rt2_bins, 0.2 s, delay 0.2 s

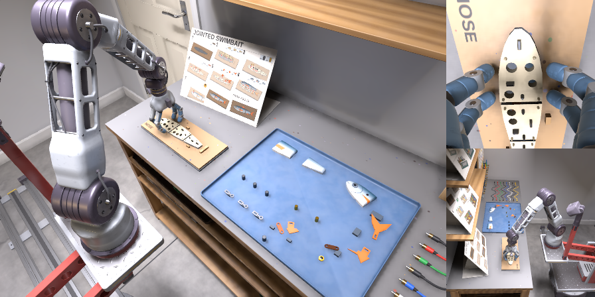R 725 228 39, 0 -1 -100, 100 0 0, 58, tips 19 -37 147, 18 37 146, -18 40 147, -18 -40 146. Base. Camera 290 -616 806, 44 54 -72, 70 -71 -9

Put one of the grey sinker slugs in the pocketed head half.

0 128 128 130 128 128 128 116 128 128 128 128 128 128 128 127 128 128 129 128 128 128 128
